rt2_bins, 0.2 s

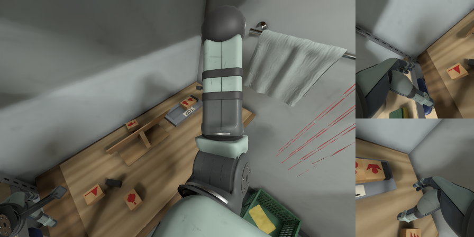R 247 -674 959, 2 1 -100, 28 -96 0, 72, tips 12 -3 105, 20 82 105, 5 82 105, -8 34 55. L 411 60 1057, -1 0 -100, -100 -1 1, 81, tips 13 10 103, 18 -89 104, 3 -89 105, -11 -90 102. Base. Head -59 49. Camera 94 -69 1467, 34 -56 -75, -85 -52 0

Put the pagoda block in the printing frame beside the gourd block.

0 105 131 128 133 107 68 26 128 128 128 128 128 128 128 128 128 128 128 128 128 128 128 128 128 128 0 128 128 128 128 128 128 128 128 128 128 128 128 128 128 128 128 128
